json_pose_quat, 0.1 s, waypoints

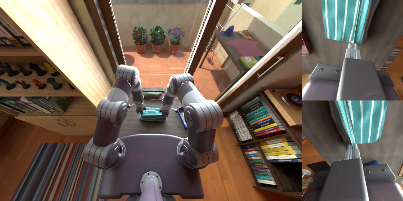R 381 -112 77, -1 0 -100, 100 -8 -1, 3. L 402 85 86, 1 0 -100, -100 9 -1, 2. Base. Head 0 57. Camera 13 0 895, 54 0 -84, 0 -100 0
{"right": {"position": [0.381, -0.112, 0.077], "rotation": [0.002, -0.736, -0.677, 0.002], "gripper": 0.003}, "left": {"position": [0.402, 0.085, 0.086], "rotation": [0.002, -0.676, 0.737, -0.005], "gripper": 0.002}, "base": [0.000, 0.000, 0.000], "head": [0.000, 1.001]}

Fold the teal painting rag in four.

{"right": {"position": [0.397, -0.115, 0.070], "rotation": [-0.001, -0.736, -0.677, 0.003]}, "left": {"position": [0.423, 0.085, 0.079], "rotation": [0.003, -0.677, 0.736, -0.003], "gripper": 0.003}, "base": [0.000, -0.001, 0.000], "head": [-0.002, 1.001]}
